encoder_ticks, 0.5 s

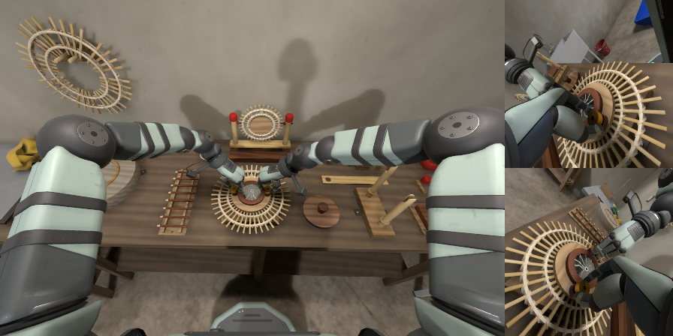R joints 117 20 33 96 2 -19 -81, 506 -52 82, 0 -1 -100, 22 98 -1, 10, tips 13 23 104, 13 55 105, 5 37 56, -8 34 50. L joints 111 13 30 77 -5 -49 -103, 511 59 77, -1 0 -100, 34 94 0, 10, tips 11 -23 105, 13 -54 105, 5 -37 55, -8 -34 49. Torso joints 770. Base. Head 0 50. Camera 134 -1 648, 63 0 -77, 0 -100 0
3382,2271,2420,3145,2069,1834,1126,10,13,23,104,13,55,105,5,37,56,-8,34,50,3315,2196,2385,2928,1995,1485,872,10,11,-23,105,13,-54,105,5,-37,55,-8,-34,49,770,0,0,2048,2048,2621

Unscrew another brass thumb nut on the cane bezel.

3276,2066,2312,2757,1883,1230,706,0,13,35,101,14,44,102,5,38,53,-8,35,48,3389,2304,2481,3260,2215,2116,1415,0,16,-38,101,14,-44,102,6,-38,52,-8,-35,48,770,0,0,2048,2048,2621
